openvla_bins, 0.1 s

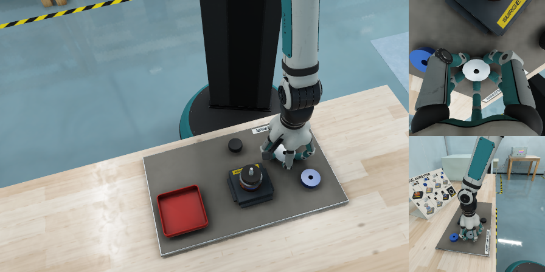R 215 42 909, 8 53 84, 8 -85 53, 52, tips 0 -36 147, 32 -10 146, 20 27 146, -20 27 146, -33 -11 146. Camera 833, -8 -53 -84

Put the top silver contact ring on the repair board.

128 126 125 128 128 128 90 128 126 128 130 128 128 130 130 128 126 130 128 126 127 128
